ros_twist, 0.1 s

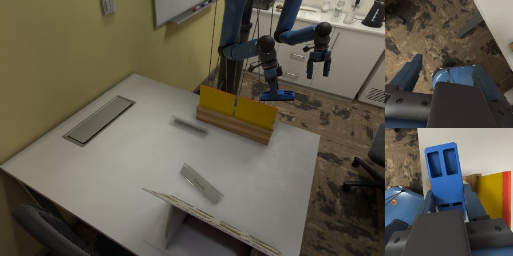R 426 -220 539, 44 15 -89, 58 -80 15, 52. L 409 127 521, 36 -10 -93, -26 -96 0, 94. Base. Camera 968 -1042 1144, -60 41 -68, 54 84 3

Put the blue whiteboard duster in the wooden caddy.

right_twist: {linear: {x: -0.125, y: 0.118, z: -0.213}, angular: {x: -0.04, y: 0.45, z: -0.20}}
right_gripper: {position: 0.042}
left_twist: {linear: {x: 0.000, y: 0.000, z: 0.000}, angular: {x: 0.00, y: 0.00, z: 0.00}}
left_gripper: {position: 0.094}
cmd_vel: {linear: {x: 0.000, y: 0.000}, angular: {z: 0.00}}
